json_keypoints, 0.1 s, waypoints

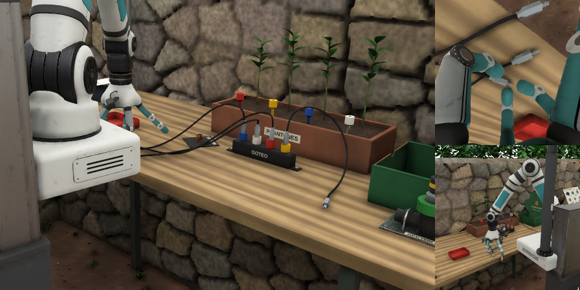R 365 281 47, 0 0 -100, 20 98 0, 26, tips 0 -21 133, 113 -37 129, 12 17 133, -12 17 133, -113 -37 129. Base. Camera -331 -832 476, 65 69 -33, 73 -68 4
{"arm": {"points": [364.9, 280.2, 167.0, 360.6, 258.0, 46.9, 369.8, 303.1, 47.1], "thumb": [0.0, -21.2, 132.7], "index": [112.7, -36.6, 129.3], "middle": [12.1, 17.4, 132.6], "ring": [-12.4, 16.6, 132.5], "little": [-113.0, -36.8, 129.0]}, "base": [0.0, 0.0, 0.000]}

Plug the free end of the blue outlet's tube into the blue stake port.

{"arm": {"points": [358.5, 283.5, 153.0, 354.1, 261.2, 32.9, 363.7, 306.7, 33.2], "thumb": [0.0, -20.6, 132.8], "index": [112.2, -36.9, 128.9], "middle": [12.0, 17.4, 132.6], "ring": [-12.5, 16.6, 132.5], "little": [-112.9, -36.8, 129.2]}, "base": [-0.5, 0.2, 0.000]}
